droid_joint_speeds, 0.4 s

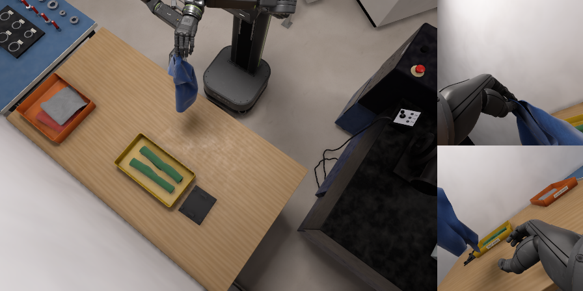R joints 55 47 -78 132 -14 -65 163, 512 -44 970, 56 80 -21, 82 -57 0, 35, tips 13 16 104, 17 63 105, 3 63 105, -11 63 102, -23 65 92. L joints 142 17 -113 84 61 -77 84, 622 88 1312, 63 21 -74, -71 -23 -67, 0, tips 13 -37 104, 18 -46 107, 3 -38 105, -11 -38 102, -24 -40 91. Torso joints 651. Base. Camera 1012 503 2095, -24 -16 -96, -55 83 0

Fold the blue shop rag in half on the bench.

[0.00, 0.00, 0.00, 0.00, 0.00, 0.00, 0.00, 0.57, 0.000, 0.000, 0.000, 0.000, 0.000, 0.000, 0.000, 0.000, 0.000, 0.000, 0.000, 0.000, 0.000, 0.000, 0.000, 0.00, 0.00, 0.00, 0.00, 0.00, 0.00, 0.00, 1.00, 0.000, 0.000, 0.000, 0.000, 0.000, 0.000, 0.000, 0.000, 0.000, 0.000, 0.000, 0.000, 0.000, 0.000, 0.000, 0.000, 0.000, 0.000, 0.000]
